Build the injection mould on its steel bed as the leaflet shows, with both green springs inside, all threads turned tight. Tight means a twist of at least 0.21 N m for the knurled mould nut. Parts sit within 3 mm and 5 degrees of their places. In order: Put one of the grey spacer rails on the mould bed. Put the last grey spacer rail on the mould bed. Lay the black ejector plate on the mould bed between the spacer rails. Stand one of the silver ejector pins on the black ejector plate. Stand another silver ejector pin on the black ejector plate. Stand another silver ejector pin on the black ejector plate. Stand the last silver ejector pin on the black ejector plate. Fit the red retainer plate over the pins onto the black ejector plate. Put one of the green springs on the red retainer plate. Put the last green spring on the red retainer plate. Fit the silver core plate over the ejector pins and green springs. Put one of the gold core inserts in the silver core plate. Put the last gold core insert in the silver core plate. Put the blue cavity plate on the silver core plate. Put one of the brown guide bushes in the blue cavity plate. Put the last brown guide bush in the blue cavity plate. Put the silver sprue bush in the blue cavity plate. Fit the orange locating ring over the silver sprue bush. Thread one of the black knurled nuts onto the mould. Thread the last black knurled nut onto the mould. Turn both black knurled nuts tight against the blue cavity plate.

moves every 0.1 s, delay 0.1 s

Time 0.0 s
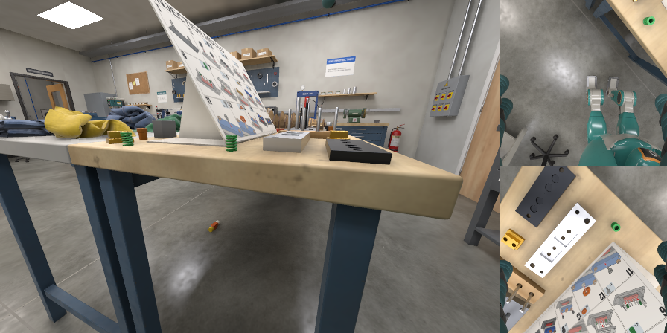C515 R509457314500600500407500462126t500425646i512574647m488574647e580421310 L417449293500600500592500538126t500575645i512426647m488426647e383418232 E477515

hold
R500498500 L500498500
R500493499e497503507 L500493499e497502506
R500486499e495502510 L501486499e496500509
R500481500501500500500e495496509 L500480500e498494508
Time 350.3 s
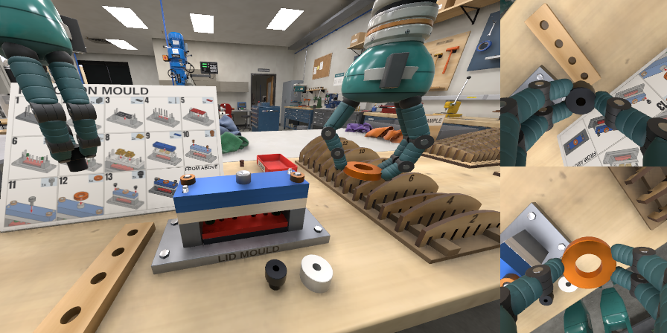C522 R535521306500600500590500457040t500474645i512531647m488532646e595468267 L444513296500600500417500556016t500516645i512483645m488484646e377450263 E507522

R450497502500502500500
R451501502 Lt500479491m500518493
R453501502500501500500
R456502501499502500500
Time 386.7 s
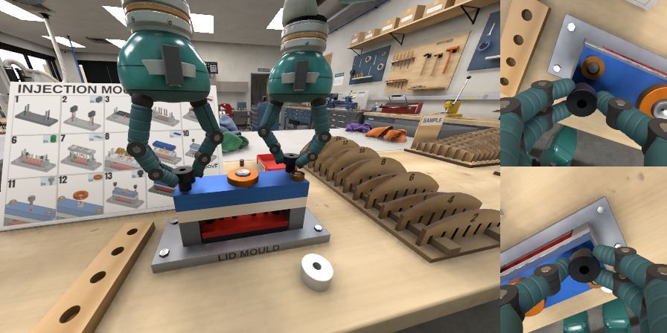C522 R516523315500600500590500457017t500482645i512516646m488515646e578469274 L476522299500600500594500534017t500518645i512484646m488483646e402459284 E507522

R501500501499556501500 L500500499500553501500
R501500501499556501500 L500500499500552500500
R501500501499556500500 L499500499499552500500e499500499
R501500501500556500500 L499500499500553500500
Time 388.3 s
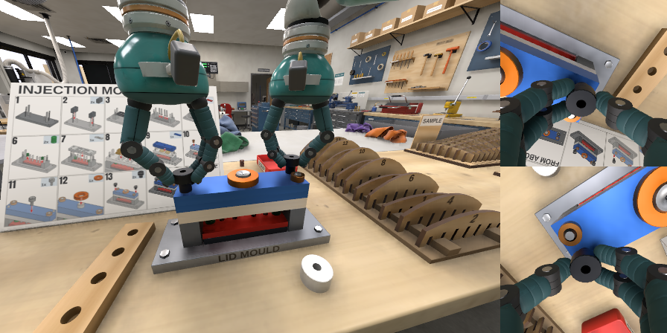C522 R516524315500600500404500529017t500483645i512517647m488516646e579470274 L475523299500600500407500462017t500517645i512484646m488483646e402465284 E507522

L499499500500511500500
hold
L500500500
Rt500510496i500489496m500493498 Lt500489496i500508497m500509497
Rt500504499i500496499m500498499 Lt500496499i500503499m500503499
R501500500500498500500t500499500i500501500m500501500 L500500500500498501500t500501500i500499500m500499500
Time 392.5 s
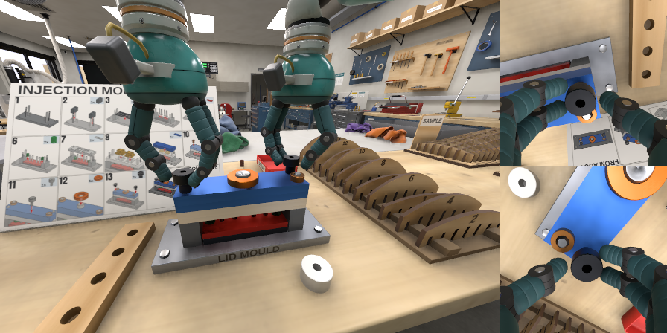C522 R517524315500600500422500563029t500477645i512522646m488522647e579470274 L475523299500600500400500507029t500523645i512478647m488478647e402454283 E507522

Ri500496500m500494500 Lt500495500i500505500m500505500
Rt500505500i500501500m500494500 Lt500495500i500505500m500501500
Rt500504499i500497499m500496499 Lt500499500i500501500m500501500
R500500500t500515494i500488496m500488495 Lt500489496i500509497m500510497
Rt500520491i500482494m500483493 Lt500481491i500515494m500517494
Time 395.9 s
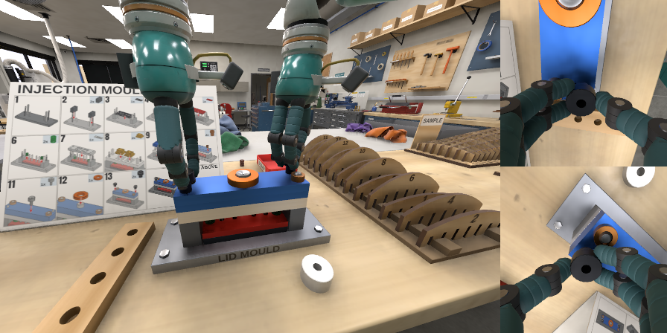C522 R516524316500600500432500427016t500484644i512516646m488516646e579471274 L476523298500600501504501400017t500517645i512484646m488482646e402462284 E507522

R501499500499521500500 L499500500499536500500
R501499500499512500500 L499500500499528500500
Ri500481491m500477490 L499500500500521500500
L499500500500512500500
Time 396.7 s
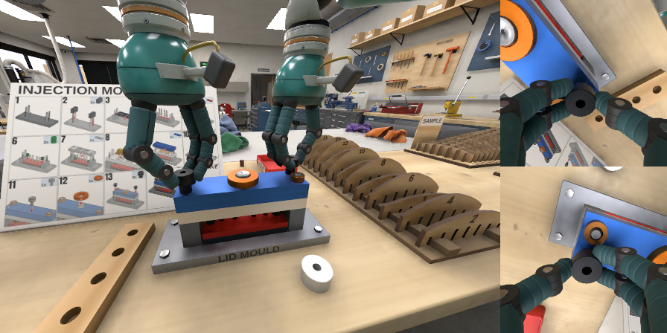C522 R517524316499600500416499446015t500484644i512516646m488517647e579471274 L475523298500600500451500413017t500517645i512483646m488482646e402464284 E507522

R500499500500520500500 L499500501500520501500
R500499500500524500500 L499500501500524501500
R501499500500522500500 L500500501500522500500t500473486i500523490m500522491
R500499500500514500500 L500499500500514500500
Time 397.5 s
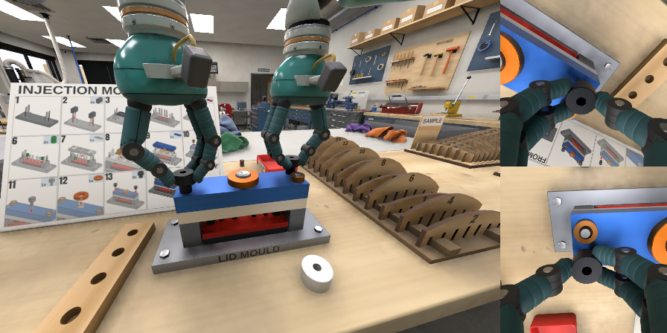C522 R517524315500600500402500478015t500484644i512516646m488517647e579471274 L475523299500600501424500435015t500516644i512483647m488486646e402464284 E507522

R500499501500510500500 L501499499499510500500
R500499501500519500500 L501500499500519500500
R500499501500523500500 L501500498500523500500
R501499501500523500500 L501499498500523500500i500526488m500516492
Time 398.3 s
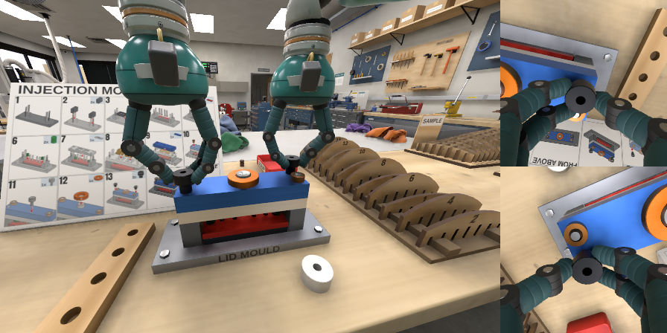C522 R517524315500600500401500512015t500484644i512515645m488518647e579471274 L475523299500600500407500464015t500516644i512482647m488487645e402465284 E507522

R501499502500503500500
R501499502500511500500
R501499502500518500500
R501499502500515500500
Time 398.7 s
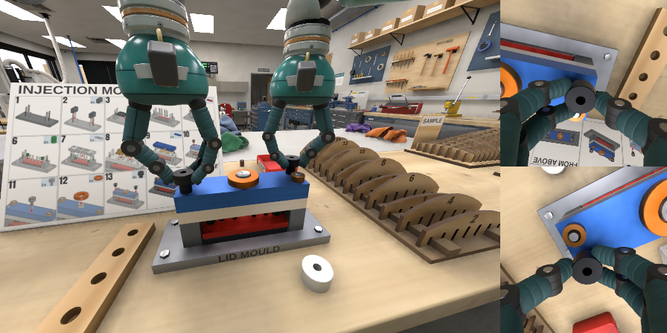C522 R517524315500600499403500525015t500484644i512515646m488518647e579471274 L475523299500600500407500464015t500516644i512482647m488487645e402465284 E507522

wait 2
Rt500520491i500487495m500480492 Lt500479490i500520491m500512495
Rt500507498i500495499m500493498 Lt500493498i500507498m500504499
Rt500499500i500501500m500501500 Lt500501500i500499500m500499500
Rt500498500i500502500m500502500 Lt500502500i500498500m500498500
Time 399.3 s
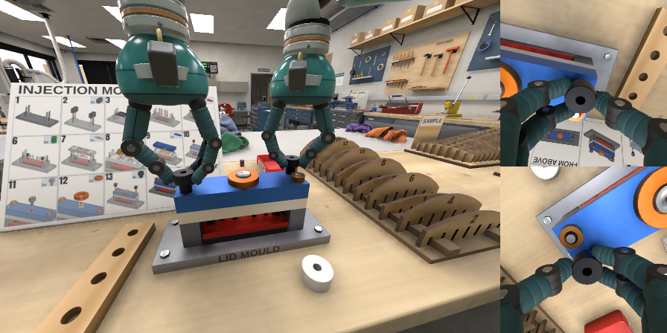C522 R517524315500600499404500529018t500483645i512515646m488519647e579471274 L475523299500600501407500464018t500518645i512480647m488485646e402465284 E507522

Rt500497500i500503500m500503500 Lt500503500i500497500m500497500
Rt500497499i500503499m500503499 L501500498t500504500i500497500m500497500
Rt500488500i500513500m500511500 Lt500513500i500490500m500486500
Ri500513500m500509500 Lt500511500m500484499
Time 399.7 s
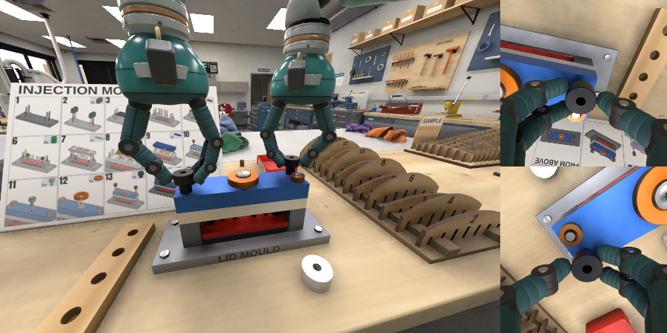C522 R517524315500600500405500531028t500478644i512522646m488524647e579471274 L475523299500600500406500465028t500523645i512476647m488480647e402465284 E507522

Rt500491501i500513500 Lm500485499
Ri500504500 Lt500503500m500495500
Lm500500501
Ri500498500 Lm500503501
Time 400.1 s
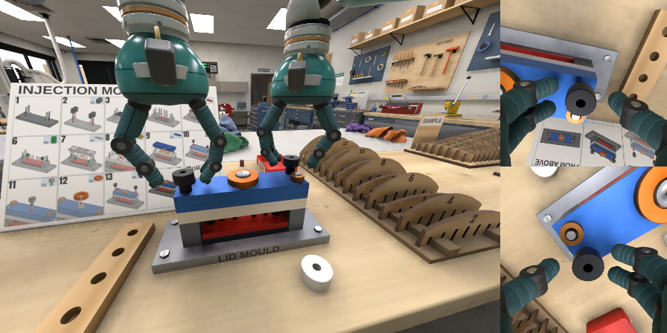C522 R517524315500600500405500531045t500469645i512532646m488530647e579471274 L475523299500600500406500465046t500531645i512469647m488467646e402465284 E507522

R500498500 L500498500
R500487500 L500488500
R501475499 L500477500e500484499
R507463496 L497465500500498500500
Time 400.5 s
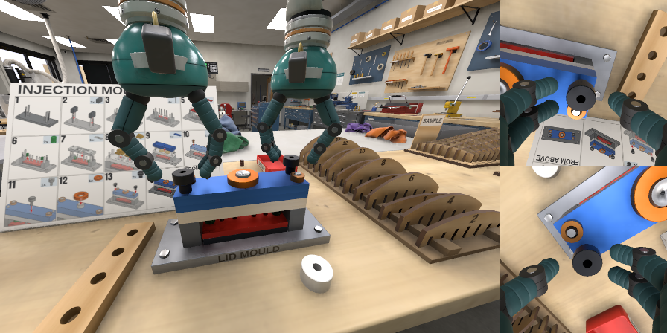C522 R517518315500600500405500531045t500469645i512531646m488530647e579468274 L475518299500600500406500465045t500531645i512469647m488470647e402462284 E507522

R515459491 L492460500500494500500
R527464485e527472486 L485465501500489500500
R538478479500500500500e538478480 L478479502500485500500
R544490477e543491476 L475490503500484500500
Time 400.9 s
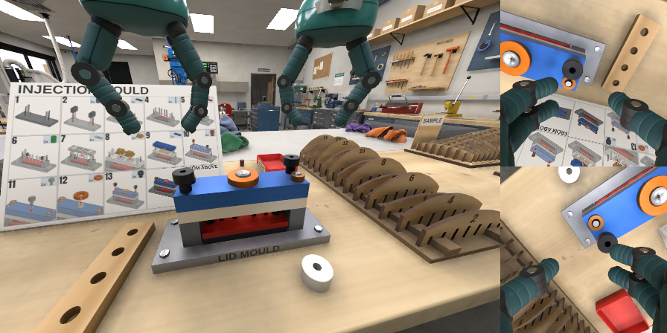C522 R528504309500600500405500531045t500469645i512531646m488530647e590458268 L469504299500600500413500452045t500531645i512469647m488470647e397454280 E507522

R546498476e543499473 L475497503500483500500
R547501475 L475500503499483500500
R546500475 L475500503499483500500
R546500476 L475500503500483500500
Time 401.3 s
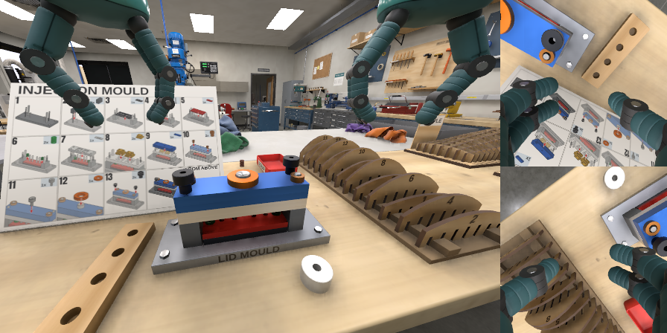C522 R548504298500600500405500531045t500469645i512531646m488530647e608458255 L458504301500600500428500431045t500531645i512469647m488470647e388454274 E507522

R542500478 L477500502500485501500
R534500482 L482500502500488501500
R524500487 L488500502500492500500
R512500494 L493500501500496500500
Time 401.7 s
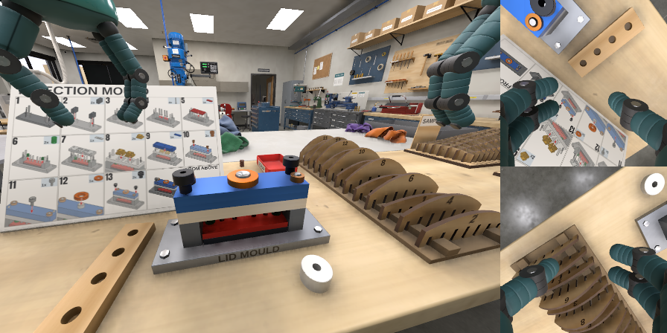C522 R563504291499600500405499531045t500469645i512531646m488530647e619457242 L450504302500600500441500419045t500531645i512469647m488470647e383453270 E507522

hold
hold
R500500500
hold
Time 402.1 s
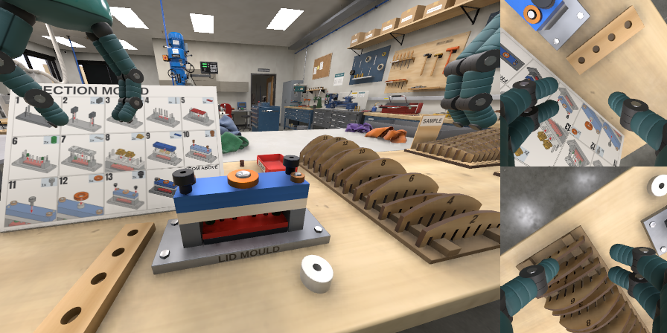C522 R564504290500600500405500531045t500469645i512531646m488530647e620457241 L449504302500600500442500418045t500531645i512469647m488470647e383453269 E507522

hold
hold
hold
hold
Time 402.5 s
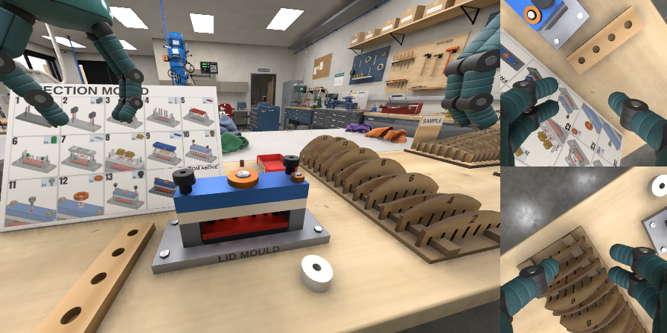C522 R564504290500600500405500531045t500469645i512531646m488530647e620457241 L449504302500600500442500418045t500531645i512469647m488470647e383453269 E507522

hold
hold
hold
hold
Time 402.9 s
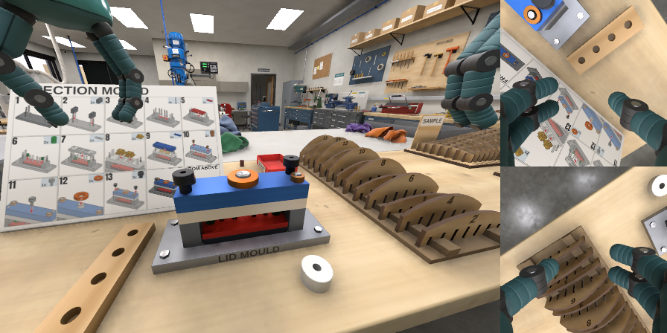C522 R564504290500600500405500531045t500469645i512531646m488530647e620457241 L449504302500600500442500418045t500531645i512469647m488470647e383453269 E507522

done
